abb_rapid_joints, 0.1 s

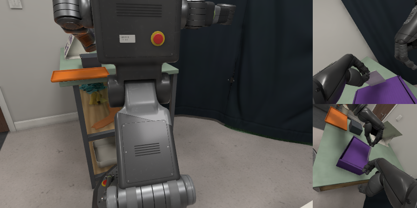R joints 94 55 -85 75 117 -70 -52, 549 -295 977, 0 0 -100, 37 93 0, 40, tips 15 19 124, 23 74 125, 6 74 125, -10 40 66, -22 39 60. L joints 68 -1 -67 91 -3 -81 71, 580 -131 1009, 54 -17 -83, -84 3 -55, 0, tips 15 -39 124, 24 -49 125, 6 -51 124, -10 -43 56, -22 -42 51. Torso joints 267. Base. Camera -722 87 1148, 87 -21 -44, -22 -98 2
T_ROB_R: MoveAbsJ [93.8,55.1,-85.2,75.3,117.2,-70.4,-51.8], vmax, fine, tool0;
T_ROB_R: g_MoveTo 39.7;
T_ROB_R: Set_thumb [15.1,19.4,124.1];
T_ROB_R: Set_index [23.3,74.3,125.2];
T_ROB_R: Set_middle [6.2,73.7,124.7];
T_ROB_R: Set_ring [-9.8,40.2,66.3];
T_ROB_R: Set_little [-21.5,39.2,60.0];
T_ROB_L: MoveAbsJ [67.7,-0.7,-66.9,91.0,-2.6,-80.9,71.0], vmax, fine, tool0;
T_ROB_L: g_MoveTo 0.0;
T_ROB_L: Set_thumb [15.0,-39.3,123.8];
T_ROB_L: Set_index [23.6,-48.6,125.1];
T_ROB_L: Set_middle [5.7,-51.5,123.7];
T_ROB_L: Set_ring [-10.0,-43.2,56.3];
T_ROB_L: Set_little [-22.0,-41.6,51.2];
Set_torso [267.5];
Set_base [0.0,0.0,0.0];

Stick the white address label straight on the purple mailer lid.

T_ROB_R: MoveAbsJ [93.4,52.6,-85.2,75.5,116.0,-68.9,-49.5], vmax, fine, tool0;
T_ROB_R: g_MoveTo 40.1;
T_ROB_R: Set_thumb [15.3,19.1,124.1];
T_ROB_R: Set_index [23.3,74.5,125.3];
T_ROB_R: Set_middle [6.2,73.9,124.7];
T_ROB_R: Set_little [-21.0,39.4,59.6];
T_ROB_L: MoveAbsJ [65.7,0.3,-68.1,93.5,-5.2,-81.3,72.5], vmax, fine, tool0;
T_ROB_L: Set_thumb [16.7,-52.3,118.6];
T_ROB_L: Set_index [21.2,-40.4,121.2];
T_ROB_L: Set_middle [5.5,-45.6,120.5];
T_ROB_L: Set_ring [-10.1,-42.8,56.2];
T_ROB_L: Set_little [-21.7,-41.6,51.2];
Set_base [-0.1,-0.1,0.0];
